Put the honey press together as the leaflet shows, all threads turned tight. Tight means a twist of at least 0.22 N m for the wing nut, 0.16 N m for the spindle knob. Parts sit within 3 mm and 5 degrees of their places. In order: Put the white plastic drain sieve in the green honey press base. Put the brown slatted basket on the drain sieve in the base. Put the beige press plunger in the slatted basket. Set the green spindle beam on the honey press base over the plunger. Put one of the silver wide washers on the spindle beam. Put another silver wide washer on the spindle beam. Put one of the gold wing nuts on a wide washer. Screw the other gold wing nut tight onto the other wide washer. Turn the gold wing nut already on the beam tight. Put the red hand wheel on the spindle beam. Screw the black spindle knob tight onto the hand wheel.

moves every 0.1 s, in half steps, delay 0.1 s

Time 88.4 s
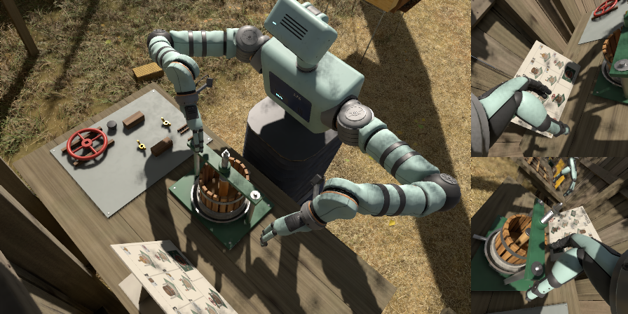C556 R486706402501600498528498404081t513489603i517587605m503590605e451689488 L542697323500600500595500531067t513500605i517421606m504421605e635669343

R460502524500518500500t500512501i500492500m500492500
R439512534500524500500t500511501i500489500m500488500
R424520540500530500500t500511500i500490500m500488500
R428528540500532500500t500510500i501490500m500488500
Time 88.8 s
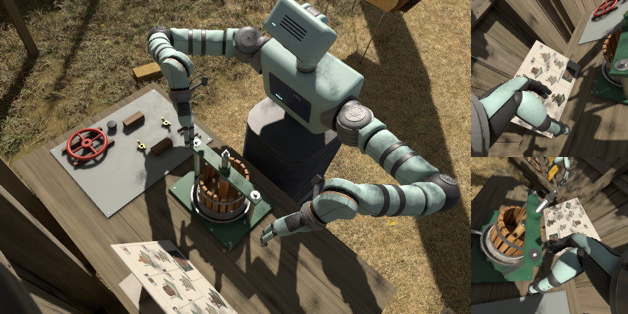C556 R478708406501600498516498401069t513499605i517579606m503583605e451690495 L542697323500600500595500531067t513500605i517421606m504421605e635669343

R439532534500530500500t500511500i501488500m500488500
R451532527502532500500t500512500i500490500m500488500
R456534525502534502500t500502500i500501500m500499500
R456540525500534502500t500507499i500498499m500498499
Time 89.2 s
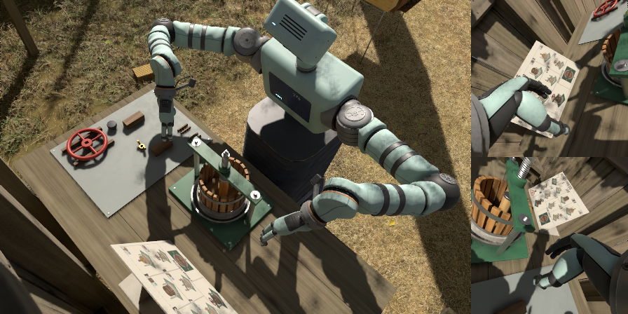C556 R463715413501600498492498400044t513511605i518566606m503568605e451692508 L542697323500600500595500531067t513500605i517421606m504421605e635669343

R452546525500534500500t500502500i500497500m500497500
R451554527502536500500t500503500m500495500
R449558529502536500500t500502500i500498500m500499500
R447558530500534502500t500508498i500495499m500498499
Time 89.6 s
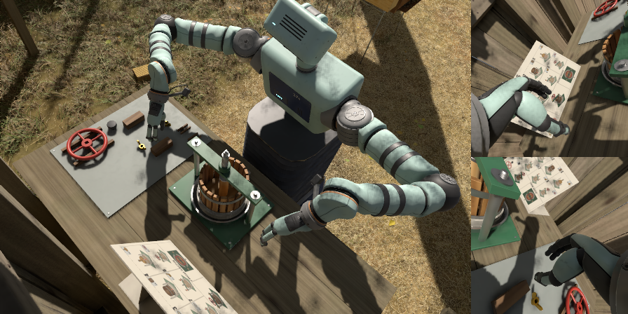C556 R452727419501600499465499406036t513515605i518564605m503564605e453694515 L542697323500600500595500531067t513500605i517421606m504421605e635669343

R447558530500534502500t500501500i500499500m500499500
R449556529502534500500t500499500
R451552527502532500500
R462542520500526502500
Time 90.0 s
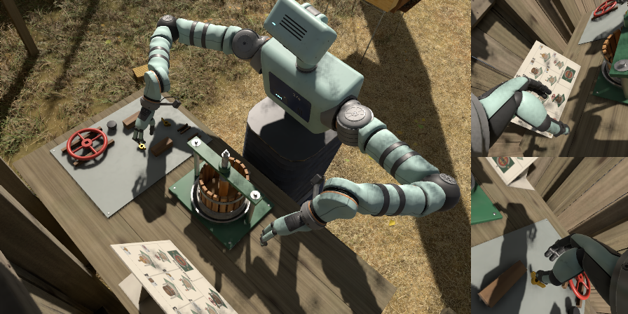C556 R440740425501600499442500419032t513518604i518562605m503563605e455697519 L542697323500600500595500531067t513500605i517421606m504421605e635669343

R475528515500518502500
R489512507
hold
R502496502
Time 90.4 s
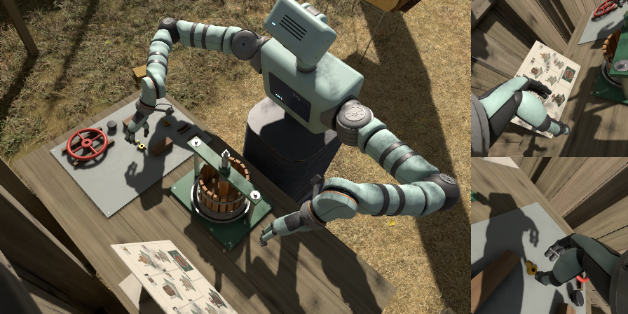C556 R434747428500600500431500428034t513517604i518562605m503563605e455700520 L542697323500600500595500531067t513500605i517421606m504421605e635669343

hold
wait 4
R502496500
hold
hold
